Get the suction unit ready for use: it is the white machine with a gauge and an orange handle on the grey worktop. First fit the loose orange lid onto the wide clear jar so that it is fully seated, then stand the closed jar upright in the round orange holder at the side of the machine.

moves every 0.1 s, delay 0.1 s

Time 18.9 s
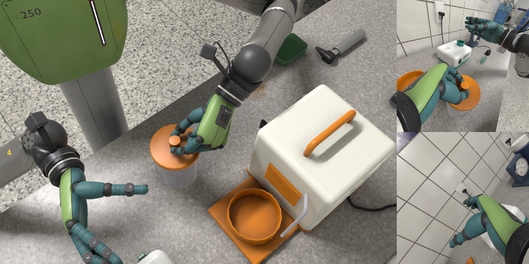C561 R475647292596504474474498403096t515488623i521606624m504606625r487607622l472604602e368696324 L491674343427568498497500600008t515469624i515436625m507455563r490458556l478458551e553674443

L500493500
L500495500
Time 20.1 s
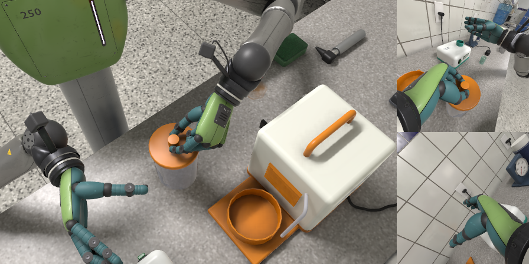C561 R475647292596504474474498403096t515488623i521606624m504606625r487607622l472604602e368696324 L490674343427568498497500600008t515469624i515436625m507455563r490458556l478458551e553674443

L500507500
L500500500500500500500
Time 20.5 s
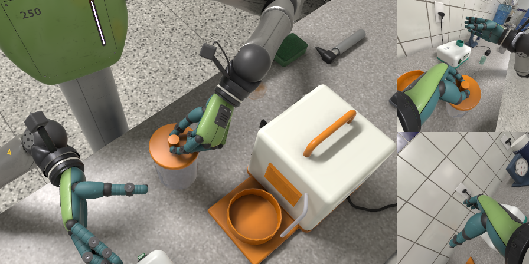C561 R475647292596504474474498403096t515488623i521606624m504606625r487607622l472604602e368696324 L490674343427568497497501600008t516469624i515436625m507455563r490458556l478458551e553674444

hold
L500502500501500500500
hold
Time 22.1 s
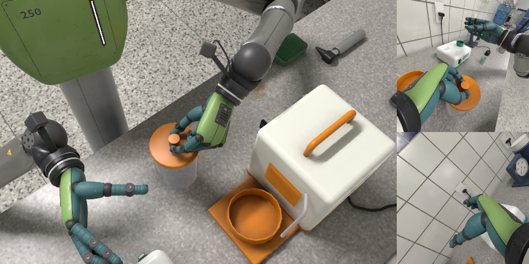C561 R475647292596504474474498403096t515488623i521606624m504606625r487607622l472604602e368696324 L490674343427568498497501600010t515470624i516435625m507455563r490457556l478458551e553674444

Lt500502500i500498500
Lt500502500i500498500
Lt500506500i500495500m500501503r500501502l500501501
Lt500506500m500500506r500504503l501503503
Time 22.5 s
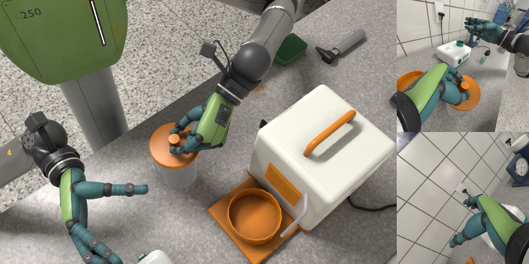C561 R475647292596504474474498403096t515488623i521606624m504606625r487607622l472604602e368696324 L490674343427568498497501600013t515473624i515433625m507456563r490457556l478458551e553674444

Lm500501507r500501505l501502505
Li500498500m499500506r500501504l500501503
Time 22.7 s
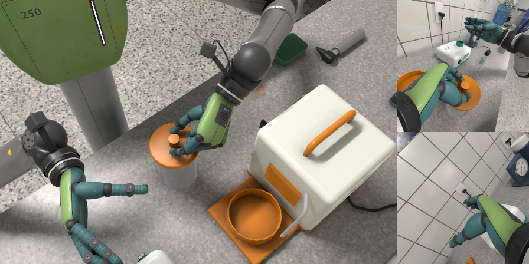C561 R475647292596504474474498403096t515488623i521606624m504606625r487607622l472604602e368696324 L490674343427568498497501600019t515477624i515429625m507456568r490460558l479461553e553674444

R500501502500499501500 L500499500m499500505l500500502
R501503506501496502500 L502495500t500501501i500499501r500500502l500500502
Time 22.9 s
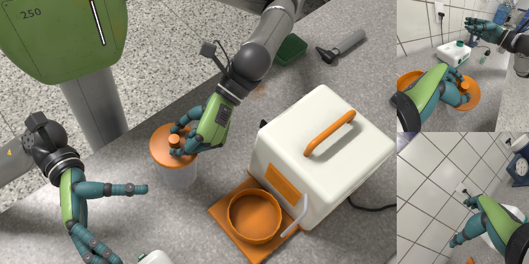C561 R475647292596504474474498403096t515488623i521606624m504606625r487607622l472604602e368696324 L490674343427568498497501600020t515478624i515428625m506457571r490459561l478461555e553674444

R501504511501493504500 L504490502501500500500m500500502r500500502
R502506517501491506500 L508484506r500500502l501500502
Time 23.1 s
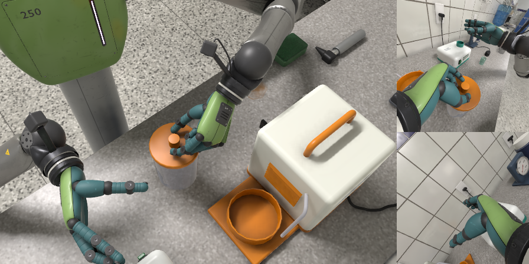C561 R475648294597506478478498403096t515488623i521606624m504606625r487607622l472604602e367696324 L491672343427568498497501600022t515478624i515427625m506456573r490459562l478461557e553673443

R503509521501489507500 L512479511r500500502
R503511524501486508500e483487491 L518479520500500501500r500500502l500500502
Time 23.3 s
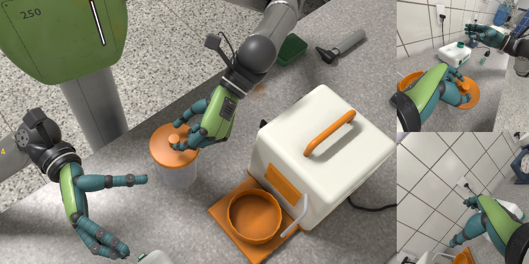C561 R476649298598511485485498401096t515488623i521606624m504606625r487607622l472604602e364695323 L493668345427568498497500600022t515479625i515427626m506457574r490460564l479461558e554671444

R503511526501485509500e483484488 L523482528500500502500r500500502
R503510526501485509500 L523485531l500500501e496479542
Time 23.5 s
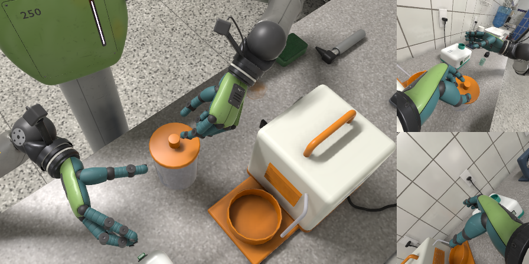C561 R477652304598517496496498400096t515488623i521606624m504606625r487607622l472604602e361692321 L497664350426567498497500600022t515479625i516427626m506457574r490460565l479461559e556666449

R504510525500485509500 L522487531500501502500e488499534
R504511524499485509500 L523488532
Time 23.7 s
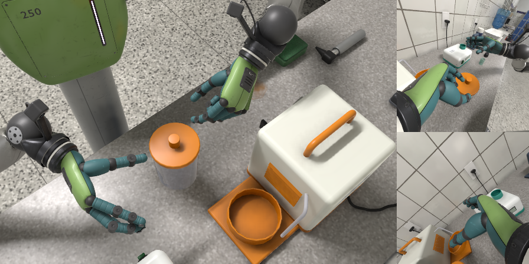C561 R477655310597524507507499400096t515488623i521606624m504606625r487607622l472604602e358689319 L502660357426567498497500600022t515479625i516427626m506457574r490460566l478461559e555660459

R504511526499485509500 L523489532500500502500
R504511527498485509500 L520491528
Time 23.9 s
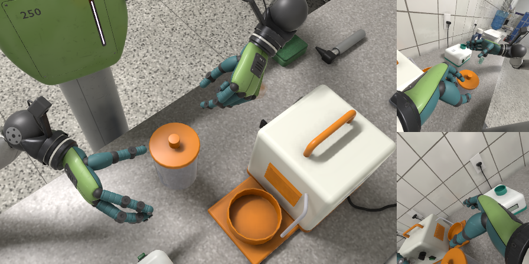C561 R478657316594530517518499402096t515488623i521606624m504606625r487607622l472604602e356686317 L507658364425566497497501600022t515479625i516427626m506457574r490460566l479461559e551663465

R505511527497485510500 L516493523
R505511527497484510500 L512495516501501501500
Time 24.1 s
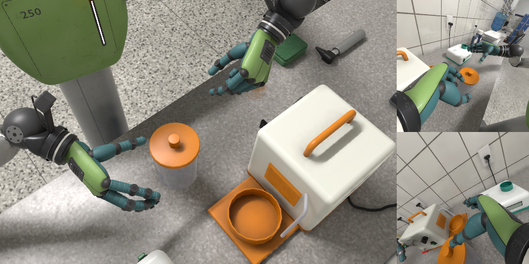C561 R479660322589537527529499404096t515488623i521606624m504606625r487607622l472604602e355683315 L511656370424565497497501600022t515479625i516427626m506457574r490460566l479461559e547669468

R505511526497485509500 L508497510
R504510522497487507500 L504498505
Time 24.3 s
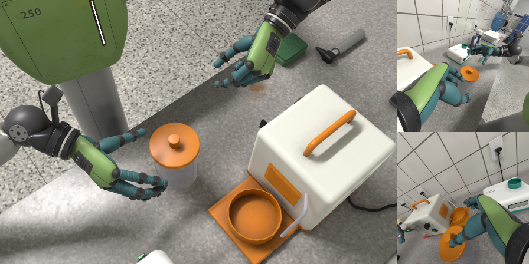C561 R480663329582544536541499409096t515488623i521606624m504606625r487607622l472604602e356680312 L514655374424564498497500600022t515479625i516427626m506457574r490460566l479461559e545672469

R503508519497489506500e504488491
R502506514498492505500
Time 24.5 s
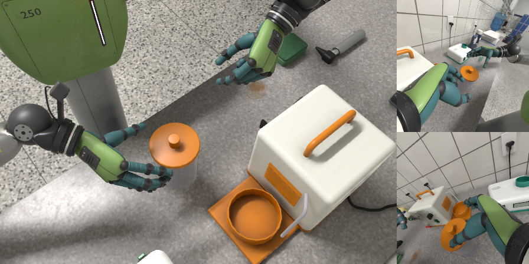C561 R480665334576549543549500413096t515488623i521606624m504606625r487607622l472604602e357678310 L514654374423564498497500600022t515479625i516427626m506457574r490460566l479461559e544672470

R502504510498494503500
hold
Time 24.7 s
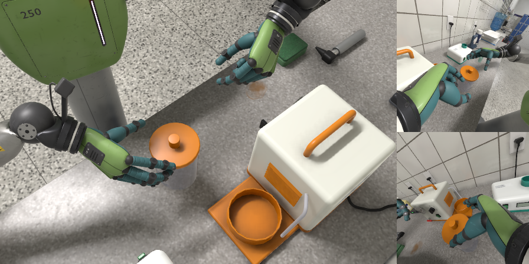C561 R481666337572552546554500416096t515488623i521606624m504606625r487607622l472604602e358676308 L514654374423564498497500600022t515479625i516427626m506457574r490460566l479461559e544672469

R500501502500499501500
R500500501
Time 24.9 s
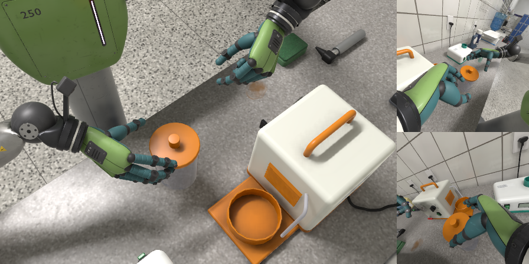C561 R481667337571553547555500417096t515488623i521606624m504606625r487607622l472604602e359675308 L514654374423564498497500600022t515479625i516427626m506457574r490460566l479461559e544672469

hold
hold
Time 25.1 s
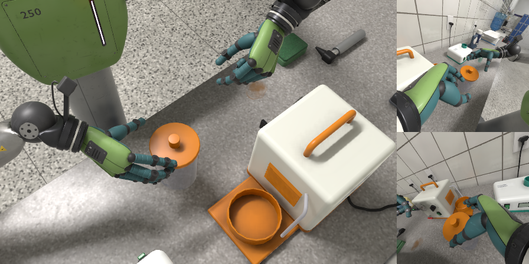C561 R481667338570553547555500417096t515488623i521606624m504606625r487607622l472604602e359675308 L514654374423564498497500600022t515479625i516427626m506457574r490460566l479461559e544672469

Rt500497499i500504498m500502499
Rt499489495i500513494m500508496r500505498l500502499
Rt498482490i500520487m500516490r500511493l499507495
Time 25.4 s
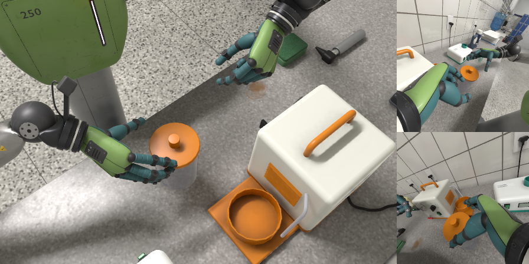C561 R481667338570553547555500417096t515486622i521607624m504608625r487607622l472604602e359675308 L514654374423564498497500600022t515479625i516427626m506457574r490460566l479461559e544672469

Rt502481486i500520485m500517487r500519487l498515488
Rt500487489m500511491l498516485
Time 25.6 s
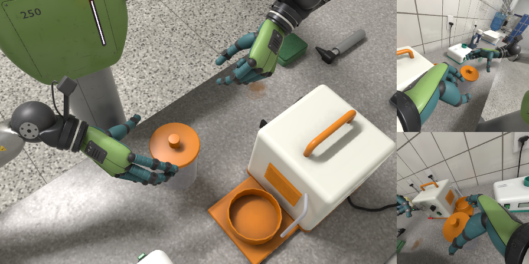C561 R481667338571553547555500417096t514473616i521621616m504619618r487615617l472608600e359675308 L514654374423564498497500600022t515479625i516427626m506457574r490460566l479461559e544672469

Rt501493493i500506494m500509493r500508494l499511489
Rt498498497r500506494
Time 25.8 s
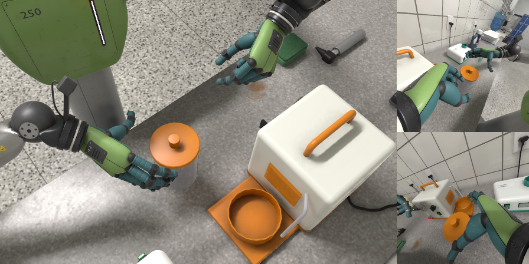C561 R481667338571553547555500417096t515465608i521628609m504626612r487626609l470619590e359675308 L514654374423564498497500600022t515479625i516427626m506457574r490460566l479461559e544672469

Rl499504496
R500501500500500499500t500502502i500496503m500496503r500496503l501496504
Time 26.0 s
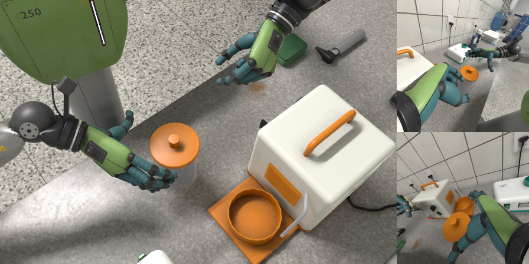C561 R481667338571553547555500417096t514464607i521630607m504630609r487629606l471620589e359675308 L514654374423564498497500600022t515479625i516427626m506457574r490460566l479461559e544672469

R501508501501500498500t501508507i500490508m500490508r500489509
R503516502502500497500t501512510i500488510m500488510r500489509l501496504
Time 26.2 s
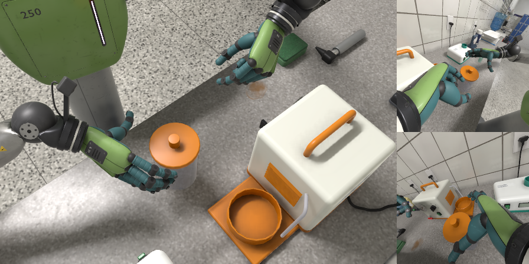C561 R481667338571552547555500417096t514465608i521627609m504627611r487626608l471619590e359675308 L514654374423564498497500600022t515479625i516427626m506457574r490460566l479461559e544672469

R505525502504500495500t501509508i500496503m500500499r500496503
R506531503504500494500t501506503i500497500m500499499r500497502l500497502
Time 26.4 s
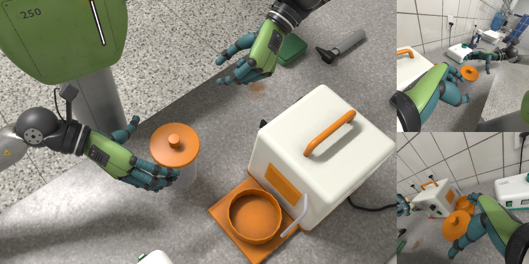C561 R482671338572550548555500417096t515473615i521620616m504620618r487619614l472617593e358678310 L514654374423564498497500600022t515479625i516427626m506457574r490460566l479461559e544672469

R508535505504500494500t500495496i500497502m500496502l500498502
R510534506504500494500t500499498m500496503l500498502e496524522
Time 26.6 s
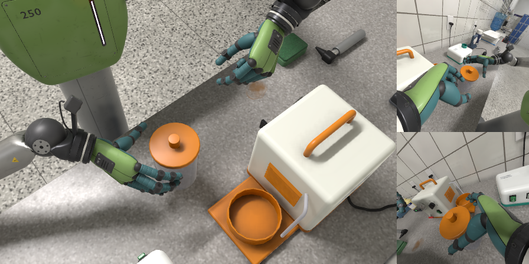C561 R483678339574545550556500417096t515476617i521619615m504621615r487618614l472615594e355684315 L514654374423564498497500600022t515479625i516427626m506457574r490460566l479461559e544672469

R510529507t500501501m500497503r500499501e501519518
R509522506501501498500e504515514
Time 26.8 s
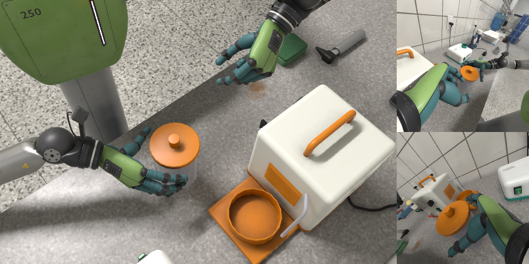C561 R486686341576540551556500417096t515474615i521617618m504618618r487617615l472614595e354689320 L514654374423564498497500600022t515479625i516427626m506457574r490460566l479461559e544672469

R508515505t500505503i500497501m500500501e505511510
R505509503t500513505i500492503m500496501e504507506
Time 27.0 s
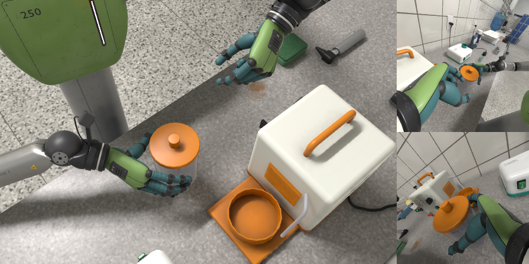C561 R488690342577539551555500417096t515476617i521616618m504617619r487617616l472614595e355693323 L514654374423564498497500600022t515479625i516427626m506457574r490460566l479461559e544672469

R502504501t500499500i500501500m500499501e502503503
Rt500497498i500503499e500501501
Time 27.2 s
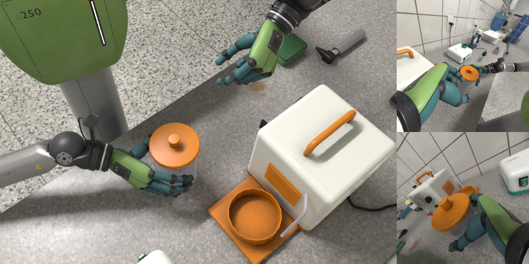C561 R488691343577539551555500417096t515483620i521611620m504615619r487617616l472614595e356694325 L514654374423564498497500600022t515479625i516427626m506457574r490460566l479461559e544672469

Rm500501500
hold
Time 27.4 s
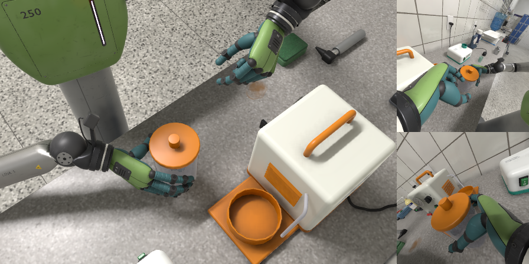C561 R488692343577539551555500417096t515479618i521615619m504616620r487617616l472614595e356694325 L514654374423564498497500600022t515479625i516427626m506457574r490460566l479461559e544672469

Rt500501501i500497502m500497502r500497502l500497502
Rt500503502i500495503m500495503r500495503l500495504
Rt500504502i500495503m500495503r500495503l500495504
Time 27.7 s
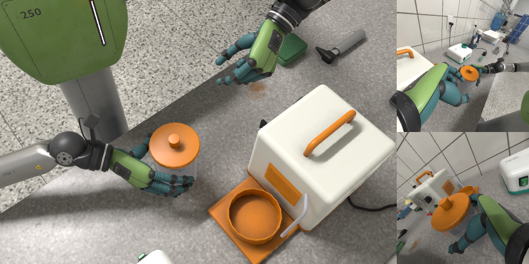C561 R488691343577539551555500417096t515478617i521615619m504615620r488616616l472613596e356694325 L514654374423564498497500600022t515479625i516427626m506457574r490460566l479461559e544672469

Rt500503502i500495503m500495503r500495503l500495504
Ri500495503m500495503r500495503l500495503
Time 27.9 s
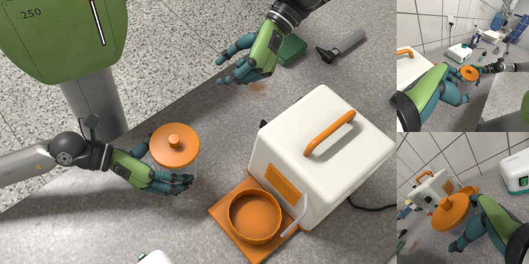C561 R488691343577539551555500417096t515481619i521611621m504612622r488612619l472610599e356694325 L514654374423564498497500600022t515479625i516427626m506457574r490460566l479461559e544672469

Rt500501501i500494503m500495502r500495502l500494504
Rt500504503i500494502m500494501r500495501
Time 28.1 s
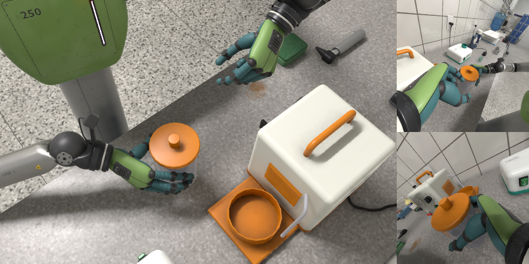C561 R488691343577539551555500417096t515482620i521609623m504609624r488609620l472606601e356694325 L514654374423564498497500600022t515479625i516427626m506457574r490460566l479461559e544672469

Rt500505503i500499500m500495500r500495500l500498501
Rt500506502i500502499m500495500r500494500l500498501
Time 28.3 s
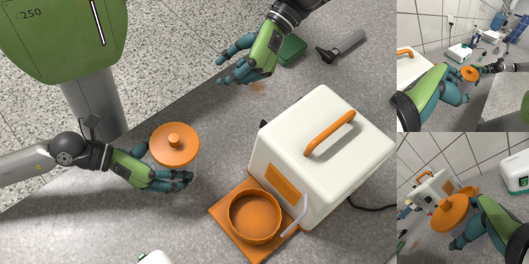C561 R488691343577539551555500417096t515483621i521605625m504605625r488606621l472603603e356694325 L514654374423564498497500600022t515479625i516427626m506457574r490460566l479461559e544672469

Rt500502500m500495500r500494500l500496502
Rt500503501m500499500r500497500l500499500
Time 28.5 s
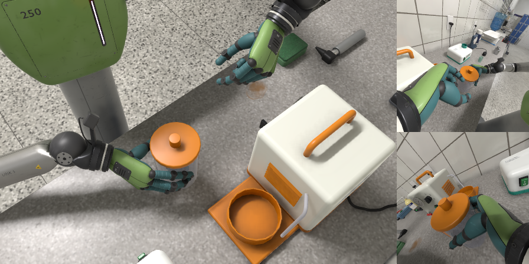C561 R488691343577539551555500417096t515486622i521606624m504602625r488602621l472600605e356694325 L514654374423564498497500600022t515479625i516427626m506457574r490460566l479461559e544672469

Rt500514504i500496501m500497500
Rt500524506i500490503m500494501r500499501
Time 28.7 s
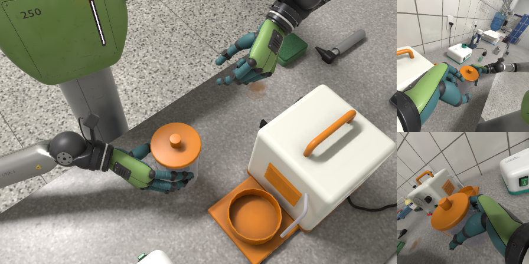C561 R488691343577539551555500417096t515485621i521607624m504602625r488599621l472597606e356694325 L514654374423564498497500600022t515479625i516427626m506457574r490460566l479461559e544672469

Rt500530506i500487504m500490501r500497501
Rt500527505m500488501r500494501
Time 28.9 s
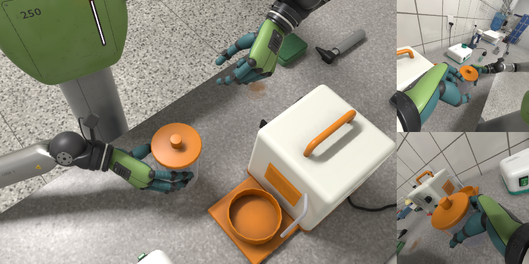C561 R488691343577539551555500417096t515489623i521606624m504604625r488601621l473596607e356694325 L514654374423564498497500600022t515479625i516427626m506457574r490460566l479461559e544672469

Ri500484504m500486500l499503499
Ri500483504
